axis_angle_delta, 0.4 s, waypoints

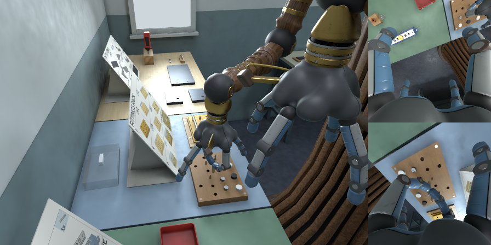R 527 -42 90, 1 2 -100, 20 -98 -1, 2, tips 0 -11 163, 128 0 171, 0 11 164, -127 0 171. L 491 238 363, 0 -1 -100, 26 -97 0, 195, tips 0 110 179, 110 0 179, 0 -110 179, -110 0 179. Base. Camera 785 516 672, -23 -80 -56, -96 28 -2

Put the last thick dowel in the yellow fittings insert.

right position: -2.1 -7.2 -0.2; rotation: -0.96 0.28 0.00 1.2; gripper: 0.0; thumb: 0.0 0.4 -0.3; index: -0.1 0.0 0.1; middle: 0.0 -0.5 -0.4; ring: 0.0 0.0 0.0
left position: 0.0 0.1 0.0
base: 0.0 0.0 0.0
